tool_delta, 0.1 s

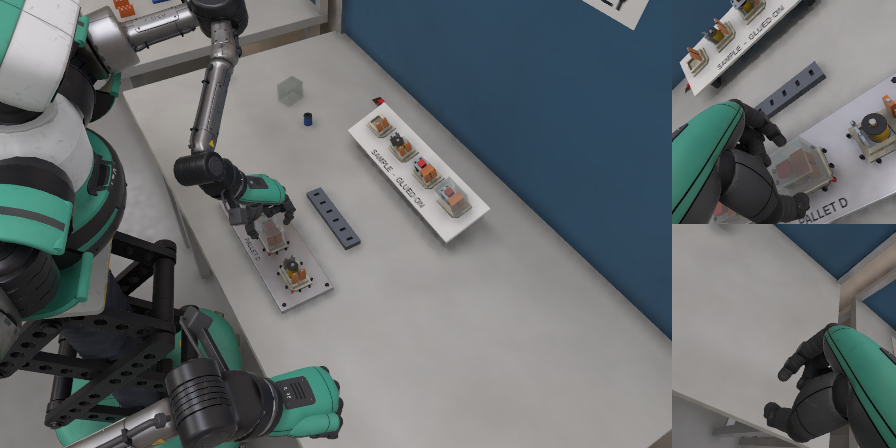R -25 664 231, 0 100 0, 90 0 43, 14, tips 15 26 124, 15 67 126, 7 44 74, -10 40 66, -21 39 59. L -110 784 635, -1 100 1, -86 0 -51, 35, tips 15 -12 124, 15 -81 126, 6 -43 74, -10 -40 65, -22 -40 58. Base. Camera 846, 2 77 63, 100 -2 0

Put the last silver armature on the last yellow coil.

R500500500500500500499t500500500i500500500m499500499r500501499l500500500 L496497471500500500501t500500500i500500500m500500500r500500501l500500500 B500500500
